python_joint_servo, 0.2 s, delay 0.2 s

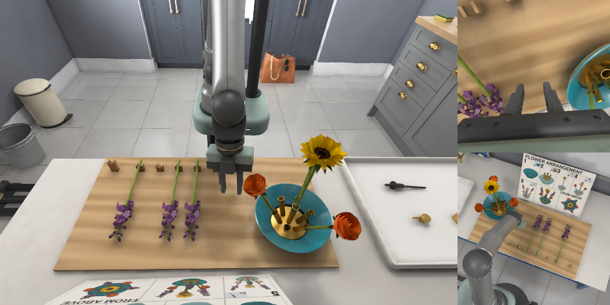R joints -12 16 -9 121 10 27 7, 515 42 87, 28 6 -96, 19 98 11, 32. Torso joints 430. Camera 868 17 593, -69 3 -72, 1 100 3
arm.servo_j([-0.204, 0.274, -0.150, 2.110, 0.171, 0.480, 0.128])
arm.gripper.move(0.032)
torso.move(0.430)

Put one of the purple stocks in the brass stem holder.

arm.servo_j([-0.187, 0.443, -0.242, 1.859, 0.048, 1.019, 0.059])
